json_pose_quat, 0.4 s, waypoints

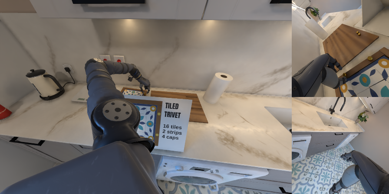R 424 -440 278, 0 0 -100, 100 0 0, 96, tips 15 -12 123, 21 106 124, 4 106 125, -13 107 122, -28 104 102. L 338 661 59, 0 0 -100, -81 59 0, 14, tips 15 -26 125, 16 -67 126, 6 -43 74, -10 -40 66, -22 -39 59. Base. Head 66 43. Camera 83 74 596, 30 67 -68, 91 -41 0
{"right": {"position": [0.424, -0.440, 0.278], "rotation": [0.000, -0.707, -0.707, 0.000], "gripper": 0.096, "thumb": [0.015, -0.012, 0.123], "index": [0.021, 0.106, 0.124], "middle": [0.004, 0.106, 0.125], "ring": [-0.013, 0.107, 0.122], "little": [-0.028, 0.104, 0.102]}, "left": {"position": [0.338, 0.661, 0.059], "rotation": [0.000, -0.451, 0.893, 0.001], "gripper": 0.014, "thumb": [0.015, -0.026, 0.125], "index": [0.016, -0.067, 0.126], "middle": [0.006, -0.043, 0.074], "ring": [-0.010, -0.040, 0.066], "little": [-0.022, -0.039, 0.059]}, "base": [0.000, 0.000, 0.000], "head": [1.150, 0.752]}

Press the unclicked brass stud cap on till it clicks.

{"right": {"position": [0.425, -0.439, 0.278]}, "left": {"position": [0.336, 0.664, 0.045], "rotation": [0.000, -0.451, 0.892, 0.000], "thumb": [0.016, -0.027, 0.124], "index": [0.015, -0.067, 0.126], "middle": [0.007, -0.043, 0.073]}}
